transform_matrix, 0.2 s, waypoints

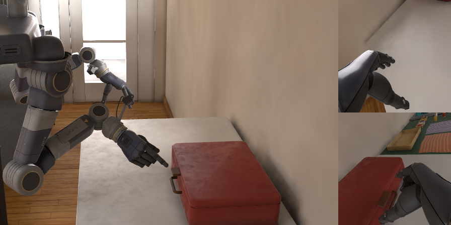R 393 -297 142, 80 -13 -58, -15 -99 2, 68, tips 15 -11 123, 15 100 126, 6 43 74, -10 40 66, -21 39 60. L 427 264 123, 0 0 -100, -92 40 0, 95, tips 15 8 124, 21 -102 125, 4 -101 125, -13 -102 122, -28 -101 104. Base. Camera -180 -1695 858, 37 86 -35, 92 -39 2
right matrix: 0.579 -0.145 0.803 0.393 -0.067 -0.989 -0.131 -0.297 0.813 0.022 -0.582 0.142; gripper: 0.068; thumb: 0.015 -0.011 0.123; index: 0.015 0.100 0.126; middle: 0.006 0.043 0.074; ring: -0.010 0.040 0.066; little: -0.021 0.039 0.060
left matrix: -0.403 -0.915 0.000 0.427 -0.915 0.403 -0.001 0.264 0.001 0.000 -1.000 0.123; gripper: 0.095; thumb: 0.015 0.008 0.124; index: 0.021 -0.102 0.125; middle: 0.004 -0.101 0.125; ring: -0.013 -0.102 0.122; little: -0.028 -0.101 0.104
base: 0.000 0.000 0.000

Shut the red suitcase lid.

right matrix: 0.622 -0.087 0.778 0.388 -0.020 -0.995 -0.095 -0.297 0.783 0.044 -0.621 0.157; gripper: 0.070; index: 0.015 0.105 0.124
left matrix: -0.403 -0.915 0.000 0.427 -0.915 0.403 0.000 0.264 0.000 0.000 -1.000 0.123; gripper: 0.096; thumb: 0.015 0.011 0.123; index: 0.021 -0.104 0.125; middle: 0.004 -0.105 0.125; ring: -0.012 -0.106 0.122; little: -0.028 -0.104 0.103
